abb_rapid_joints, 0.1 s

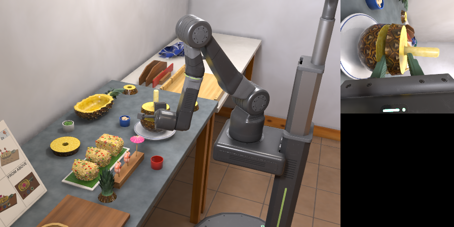R joints -47 50 117 -69 74 78, 444 88 980, 47 -82 -34, 17 -29 94, 43. Torso joints 513. Base. Camera -131 1545 1807, 29 -83 -47, -93 -35 4
MoveAbsJ [-47.5,50.4,117.4,-68.6,74.2,77.8], vmax, fine, tool0;
g_MoveTo 43.1;
Set_torso [513.5];
Set_base [0.0,0.0,0.0];

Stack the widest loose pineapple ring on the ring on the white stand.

MoveAbsJ [-47.6,44.7,117.6,-63.6,65.9,71.5], vmax, fine, tool0;
g_MoveTo 42.8;
Set_base [0.1,0.2,0.0];
